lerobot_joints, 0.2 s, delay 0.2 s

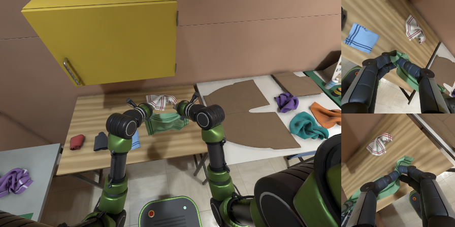R joints -7 -3 139 25 -78 130, 513 -133 1073, 53 -3 -85, -49 -82 -28, 0, tips 0 -7 142, 12 8 144, -12 9 144. L joints -21 1 135 15 -73 140, 523 45 1075, 53 -2 -85, 48 -82 32, 0, tips 0 5 143, 12 -6 145, -12 -6 145. Torso joints 658. Base. Head -9 54. Camera 104 -11 1654, 57 -9 -81, -15 -99 0
{"right_j1.pos": -7.3, "right_j2.pos": -3.4, "right_j3.pos": 139.3, "right_j4.pos": 24.9, "right_j5.pos": -78.1, "right_j6.pos": 130.0, "right_grip.pos": 0, "right_thumb_x.pos": 0.0, "right_thumb_y.pos": -6.9, "right_thumb_z.pos": 142.4, "right_index_x.pos": 11.5, "right_index_y.pos": 8.2, "right_index_z.pos": 144.4, "right_middle_x.pos": -11.5, "right_middle_y.pos": 9.3, "right_middle_z.pos": 144.3, "left_j1.pos": -21.4, "left_j2.pos": 0.6, "left_j3.pos": 134.7, "left_j4.pos": 14.9, "left_j5.pos": -72.8, "left_j6.pos": 140.4, "left_grip.pos": 0, "left_thumb_x.pos": 0.0, "left_thumb_y.pos": 5.3, "left_thumb_z.pos": 142.9, "left_index_x.pos": 11.5, "left_index_y.pos": -5.5, "left_index_z.pos": 144.7, "left_middle_x.pos": -11.5, "left_middle_y.pos": -6.2, "left_middle_z.pos": 145.0, "t1.pos": 658.0, "forward.pos": 0.0, "left.pos": 0.0, "turn_left.pos": 0.0, "pan.pos": -8.7, "tilt.pos": 54.5}

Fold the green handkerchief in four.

{"right_j1.pos": -7.3, "right_j2.pos": -3.4, "right_j3.pos": 139.3, "right_j4.pos": 24.9, "right_j5.pos": -78.1, "right_j6.pos": 130.0, "right_grip.pos": 0, "right_thumb_x.pos": 0.0, "right_thumb_y.pos": -1.0, "right_thumb_z.pos": 139.6, "right_index_x.pos": 11.5, "right_index_y.pos": 3.2, "right_index_z.pos": 142.5, "right_middle_x.pos": -11.5, "right_middle_y.pos": 4.2, "right_middle_z.pos": 142.4, "left_j1.pos": -21.4, "left_j2.pos": 0.6, "left_j3.pos": 134.7, "left_j4.pos": 14.9, "left_j5.pos": -72.8, "left_j6.pos": 140.4, "left_grip.pos": 0, "left_thumb_x.pos": 0.0, "left_thumb_y.pos": 0.4, "left_thumb_z.pos": 140.8, "left_index_x.pos": 11.5, "left_index_y.pos": -1.6, "left_index_z.pos": 143.2, "left_middle_x.pos": -11.5, "left_middle_y.pos": -1.6, "left_middle_z.pos": 143.0, "t1.pos": 658.0, "forward.pos": 0.0, "left.pos": -0.1, "turn_left.pos": 0.0, "pan.pos": -8.7, "tilt.pos": 54.4}
